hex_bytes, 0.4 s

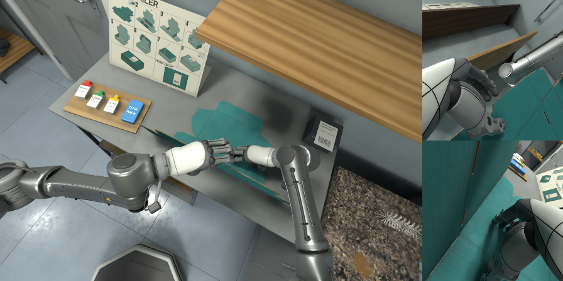R 224 721 216, -1 100 1, -91 -2 42, 104, tips 9 -10 133, 25 113 135, 6 115 135, -11 113 132. L 88 511 163, 71 67 23, -63 75 -21, 39, tips 14 -23 134, 25 -78 135, 6 -78 135, -11 -80 131. Base. Camera 738, 11 91 40, 99 -12 0

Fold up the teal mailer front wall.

8048027FC8008008000008008008007F77F48018027F480D800800800A82B1F7608A4803808A45800800800800800800800800800800800800800800800
